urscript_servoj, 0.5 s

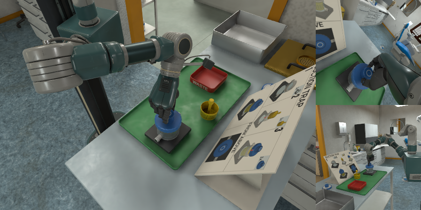R joints 134 35 -122 111 -78 107 -33, 467 -185 119, 1 1 -100, 7 -100 -1, 20, tips 18 22 124, 15 71 125, 6 44 70, -10 40 62, -21 40 55. Torso joints 550. Camera 630 -553 662, -30 56 -77, 90 44 -4
servoj([2.3422, 0.6149, -2.1355, 1.9313, -1.3635, 1.8613, -0.5829])
rq_move(201)
set_thumb([0.018, 0.022, 0.124])
set_index([0.015, 0.071, 0.125])
set_middle([0.006, 0.044, 0.070])
set_ring([-0.010, 0.040, 0.062])
set_little([-0.021, 0.040, 0.055])
set_torso([0.550])

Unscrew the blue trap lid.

servoj([2.4100, 0.9836, -2.0821, 2.2367, -1.7510, 1.4484, -1.5864])
rq_move(238)
set_thumb([0.013, 0.033, 0.122])
set_index([0.017, 0.060, 0.123])
set_middle([0.006, 0.044, 0.064])
set_ring([-0.010, 0.041, 0.058])
set_little([-0.021, 0.041, 0.051])
